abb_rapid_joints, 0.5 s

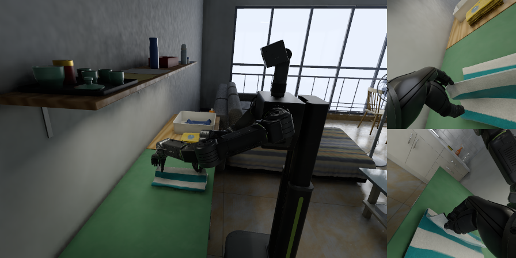R joints 27 24 -52 111 -130 63 162, 406 40 877, 5 14 -99, 25 96 15, 0, tips 13 34 105, 19 44 106, 3 44 107, -11 39 103, -23 40 92. L joints 71 27 -90 70 84 -37 -17, 623 62 883, 8 0 -100, -56 83 -4, 50, tips 13 -8 105, 17 -71 105, 3 -71 106, -11 -70 102, -23 -72 92. Torso joints 765. Base. Camera 288 1062 1500, 14 -93 -35, -99 -16 2
T_ROB_R: MoveAbsJ [27.4,24.2,-52.1,111.3,-129.8,63.0,162.4], vmax, fine, tool0;
T_ROB_R: g_MoveTo 0.0;
T_ROB_R: Set_thumb [13.4,34.1,104.9];
T_ROB_R: Set_index [18.6,43.8,106.0];
T_ROB_R: Set_middle [2.7,44.3,106.8];
T_ROB_R: Set_ring [-10.8,39.2,102.9];
T_ROB_R: Set_little [-22.8,40.1,92.1];
T_ROB_L: MoveAbsJ [71.2,27.2,-89.9,69.8,84.1,-37.3,-17.1], vmax, fine, tool0;
T_ROB_L: g_MoveTo 49.6;
T_ROB_L: Set_thumb [12.7,-8.5,104.7];
T_ROB_L: Set_index [17.3,-70.7,105.4];
T_ROB_L: Set_middle [3.4,-70.7,105.5];
T_ROB_L: Set_ring [-10.7,-69.9,102.5];
T_ROB_L: Set_little [-23.4,-71.8,92.1];
Set_torso [765.0];
Set_base [0.0,0.0,0.0];

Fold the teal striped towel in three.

T_ROB_R: MoveAbsJ [24.8,29.7,-52.1,109.0,-126.8,59.9,157.0], vmax, fine, tool0;
T_ROB_R: g_MoveTo 0.5;
T_ROB_R: Set_thumb [20.6,78.0,72.9];
T_ROB_R: Set_index [14.2,16.3,89.9];
T_ROB_R: Set_middle [4.8,28.0,96.7];
T_ROB_R: Set_ring [-10.6,38.4,102.5];
T_ROB_R: Set_little [-22.7,40.0,92.1];
T_ROB_L: MoveAbsJ [68.1,18.0,-92.0,61.0,78.7,-34.4,-13.9], vmax, fine, tool0;
T_ROB_L: g_MoveTo 50.2;
T_ROB_L: Set_thumb [12.8,-8.5,104.7];
T_ROB_L: Set_index [15.3,-76.7,105.4];
T_ROB_L: Set_middle [4.4,-65.7,104.5];
T_ROB_L: Set_little [-23.3,-71.8,92.1];
Set_torso [764.2];
Set_base [0.0,-0.1,0.0];
